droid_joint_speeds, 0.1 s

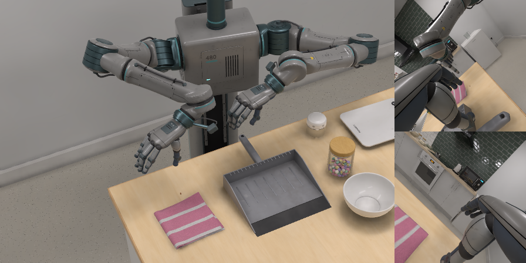R joints 137 43 54 111 19 135 -115, 543 -275 139, 18 -30 -94, 40 -85 35, 93, tips 15 -10 122, 21 103 119, 4 105 123, -13 105 119, -28 102 98. L joints 97 58 105 122 -53 -57 2, 433 -10 154, 16 -31 -94, -20 92 -34, 63, tips 15 -9 122, 21 -87 123, 4 -87 123, -12 -88 120, -27 -88 105. Torso joints 717. Camera 1851 -353 1466, -73 11 -68, 19 98 -5

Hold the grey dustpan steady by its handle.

[0.00, 0.00, 0.00, 0.00, 0.00, 0.00, 0.00, 0.00, 0.000, 0.000, 0.000, 0.000, 0.000, 0.000, 0.000, 0.000, 0.000, 0.000, 0.000, 0.000, 0.000, 0.000, 0.000, 0.31, -0.16, -0.35, 0.10, -0.54, -0.37, 0.45, 0.32, 0.000, 0.000, 0.000, 0.000, 0.000, 0.000, 0.000, 0.000, 0.000, 0.000, 0.000, 0.000, 0.000, 0.000, 0.000, 0.000]
